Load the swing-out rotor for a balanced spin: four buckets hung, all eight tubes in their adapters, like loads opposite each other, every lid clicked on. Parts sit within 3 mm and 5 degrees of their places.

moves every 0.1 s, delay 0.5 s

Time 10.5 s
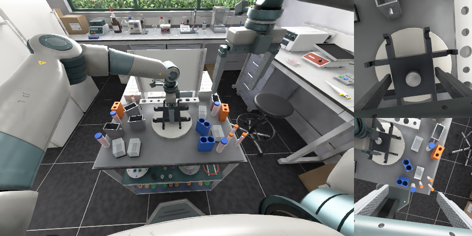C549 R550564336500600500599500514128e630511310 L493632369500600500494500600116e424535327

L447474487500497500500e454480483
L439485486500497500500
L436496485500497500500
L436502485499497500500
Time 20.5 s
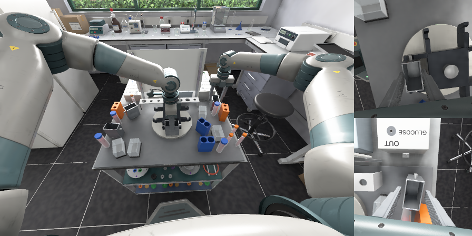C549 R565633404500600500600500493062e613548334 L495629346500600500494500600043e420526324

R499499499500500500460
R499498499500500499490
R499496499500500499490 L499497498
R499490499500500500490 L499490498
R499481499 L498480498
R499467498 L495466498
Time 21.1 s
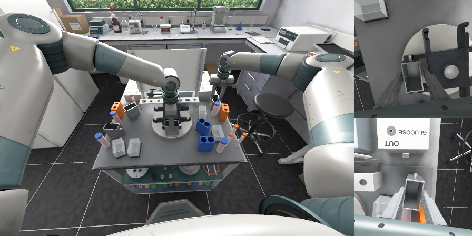C549 R565633404500600500600500493043e612548334 L495629346500600500494500600055e420526324

R499454498 L486457498501501500500
R499442498e496473499 L470456498500502500500e471476484
R499436498e494470499 L452463498e458480480
R498433498e492469499 L439474497500502500500e448489478
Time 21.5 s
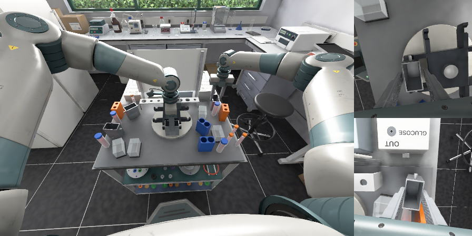C549 R565631403500600500600500492043e612548334 L495627346500600500494501600055e420525323

R492436494 L432485497500503500500e442496475
R480443487499499499500 L430493497500503500500
R466456477499497499500 L430498497500503501500
R454473469499496500500 L430500497500503501500
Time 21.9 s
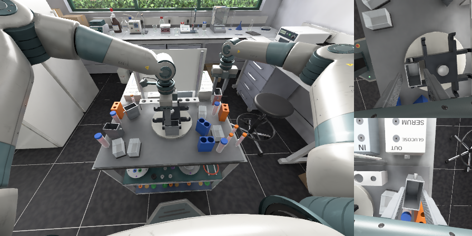C549 R565616404500600500600500493043e613542333 L488614346500600500496500600055e414518320

R448488465498496500500 L429500497500503501500e448509468
R445499463498496500500 L429500497500503500500e451509466
R444505463498496500500 L430501497500503501500
R445509462498496500500 L431502497
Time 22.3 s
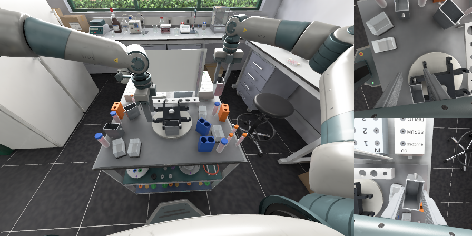C549 R563598402500600500600500493043e612531332 L470609345501600500498500600055e395515311

R446511463498496501500e475500511 L436503496500502501500
R449514465498496501500e474500511 L443505497500502501500
R453517468498496501500 L453507497
R461520473 L465510498
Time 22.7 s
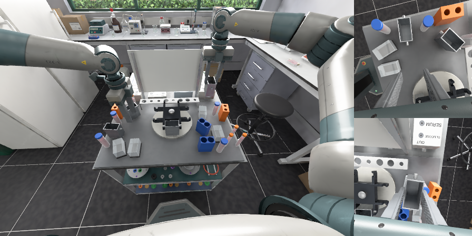C549 R545592390501600498600499498043e608527333 L443610345501600501503499600055e377518299

R471521479499498500500 L477512498
R482521486 L488513499
R490518491 L495510499500500500500
R496516495 L499506499
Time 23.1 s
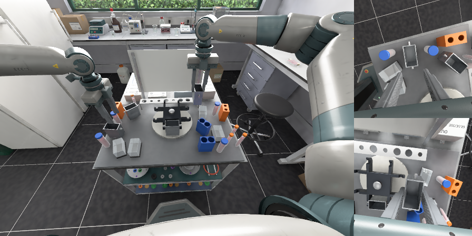C549 R529596380501600497600499502043e601526336 L424611344501600501505499600055e363522287

R499511497
R500506498
hold
hold
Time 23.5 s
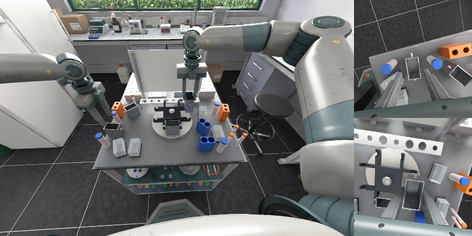C549 R517604372501600496600499505043e594528339 L414616343500600500506500600055e358526282

hold
hold
hold
R502499500 L502499499
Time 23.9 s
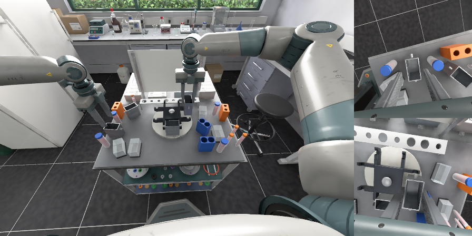C549 R516608371501600496600499505043e593531340 L414617343500600500506500600055e358527282

L503499499
R503499500
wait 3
R500502498500499501500 L500504499500500500507e504500505
R500505497 L500511500
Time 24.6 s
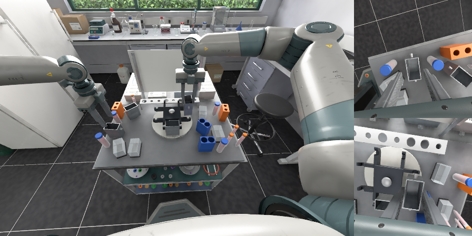C549 R516609371501600496600499505043e593531340 L414617343500600500506500600055e358527282

R500506499 L501521500
R501504501 L501529500
R501504500503500500500 L501532499
R500508498505500500500 L500530499
R501516496 L501523499
